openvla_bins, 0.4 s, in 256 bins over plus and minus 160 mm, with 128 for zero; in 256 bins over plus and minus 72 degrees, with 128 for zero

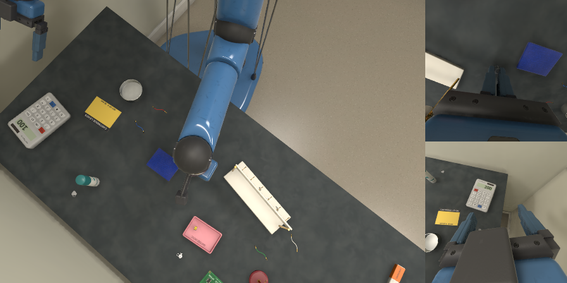R -472 -231 715, -41 72 56, -91 -40 -14, 94. L -41 70 802, -1 20 98, -87 -49 9, 10. Base. Camera 832, 0 -19 -98

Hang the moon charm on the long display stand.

128 128 128 128 128 128 255 135 123 96 119 119 134 20 128 128 128
